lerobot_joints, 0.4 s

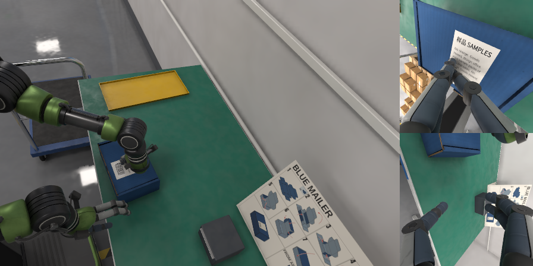R joints -3 -35 118 -1 -73 5, 360 -218 152, 76 -3 -64, 64 -3 77, 69, tips 0 -44 145, 12 43 146, -12 42 147. L joints -36 19 61 9 -70 136, 468 -32 89, -10 44 -89, 19 -87 -45, 0, tips 0 -25 141, 12 -28 158, -12 -25 157. Torso joints 796. Base. Camera 332 -519 913, 43 48 -76, 85 -50 16
{"right_j1.pos": -2.6, "right_j2.pos": -34.6, "right_j3.pos": 117.9, "right_j4.pos": -0.6, "right_j5.pos": -73.4, "right_j6.pos": 5.2, "right_grip.pos": 55, "right_thumb_x.pos": 0.0, "right_thumb_y.pos": -43.7, "right_thumb_z.pos": 145.5, "right_index_x.pos": 11.5, "right_index_y.pos": 42.6, "right_index_z.pos": 146.5, "right_middle_x.pos": -11.5, "right_middle_y.pos": 42.3, "right_middle_z.pos": 146.9, "left_j1.pos": -36.3, "left_j2.pos": 19.2, "left_j3.pos": 61.0, "left_j4.pos": 9.0, "left_j5.pos": -70.3, "left_j6.pos": 136.5, "left_grip.pos": 0, "left_thumb_x.pos": 0.0, "left_thumb_y.pos": -25.2, "left_thumb_z.pos": 141.0, "left_index_x.pos": 11.5, "left_index_y.pos": -28.2, "left_index_z.pos": 158.0, "left_middle_x.pos": -11.5, "left_middle_y.pos": -25.1, "left_middle_z.pos": 156.6, "t1.pos": 795.8, "forward.pos": 0.0, "left.pos": 0.0, "turn_left.pos": 0.0}

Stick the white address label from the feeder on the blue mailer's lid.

{"right_j1.pos": -2.9, "right_j2.pos": -34.5, "right_j3.pos": 117.8, "right_j4.pos": -0.9, "right_j5.pos": -73.3, "right_j6.pos": 5.7, "right_grip.pos": 55, "right_thumb_x.pos": 0.0, "right_thumb_y.pos": -43.9, "right_thumb_z.pos": 145.5, "right_index_x.pos": 11.5, "right_index_y.pos": 42.6, "right_index_z.pos": 146.5, "right_middle_x.pos": -11.5, "right_middle_y.pos": 42.7, "right_middle_z.pos": 146.9, "left_j1.pos": -38.4, "left_j2.pos": 14.5, "left_j3.pos": 67.4, "left_j4.pos": 8.7, "left_j5.pos": -71.8, "left_j6.pos": 139.0, "left_grip.pos": 0, "left_thumb_x.pos": 0.0, "left_thumb_y.pos": -29.6, "left_thumb_z.pos": 137.0, "left_index_x.pos": 11.5, "left_index_y.pos": -21.6, "left_index_z.pos": 157.9, "left_middle_x.pos": -11.5, "left_middle_y.pos": -17.4, "left_middle_z.pos": 156.7, "t1.pos": 795.7, "forward.pos": 0.1, "left.pos": -0.1, "turn_left.pos": 0.0}
